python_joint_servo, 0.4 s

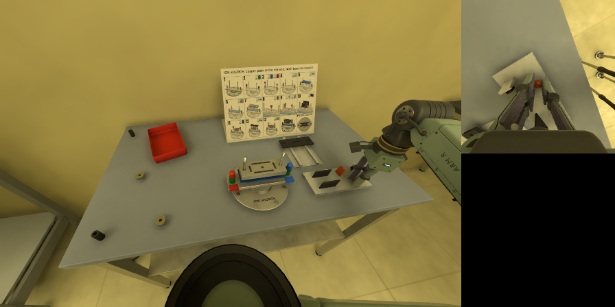R joints 98 100 -83 93 -79 96 -76, 563 -415 887, 0 0 -100, -95 32 0, 12. Torso joints 597. Base. Head 2 45. Camera 237 2 1329, 70 2 -71, 3 -100 0
arm.servo_j([1.718, 1.754, -1.445, 1.620, -1.377, 1.681, -1.325])
arm.gripper.move(0.012)
torso.move(0.597)
base.move(0.000, 0.000, 0.000)
head.move(0.031, 0.793)

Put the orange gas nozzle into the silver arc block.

arm.servo_j([1.718, 1.757, -1.443, 1.618, -1.375, 1.683, -1.325])
arm.gripper.move(0.009)
